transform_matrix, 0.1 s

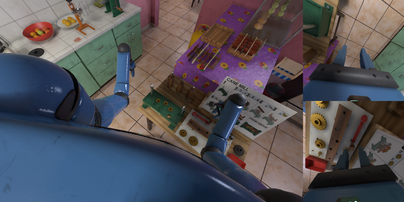R 517 -272 954, 0 1 -100, 93 36 0, 32. L 553 419 1012, 0 0 -100, 0 100 0, 42. Base. Camera 88 26 1697, 41 19 -89, 41 -91 0
right matrix: -0.357 0.934 -0.001 0.517 0.934 0.357 0.009 -0.272 0.009 0.003 -1.000 0.954; gripper: 0.032
left matrix: -1.000 0.000 0.003 0.553 0.000 1.000 0.002 0.419 -0.003 0.002 -1.000 1.012; gripper: 0.042
base: 0.000 0.000 0.000

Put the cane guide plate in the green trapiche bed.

right matrix: -0.120 0.993 -0.004 0.508 0.993 0.120 -0.002 -0.323 -0.001 -0.005 -1.000 0.943
